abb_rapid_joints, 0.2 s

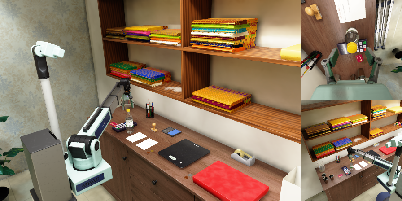R joints -35 104 132 132 -1 -104 133, 623 404 230, 0 -1 -100, -99 14 0, 76. Torso joints 655. Base. Camera -395 -1287 1028, 56 75 -35, 79 -61 -6
MoveAbsJ [-35.4,103.8,131.7,131.7,-0.6,-104.1,133.5], vmax, fine, tool0;
g_MoveTo 76.3;
Set_torso [654.8];
Set_base [0.0,0.0,0.0];

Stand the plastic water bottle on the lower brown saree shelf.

MoveAbsJ [-37.0,104.6,139.9,140.0,-4.0,-107.4,126.7], vmax, fine, tool0;
g_MoveTo 80.5;
Set_base [0.0,-0.2,0.0];
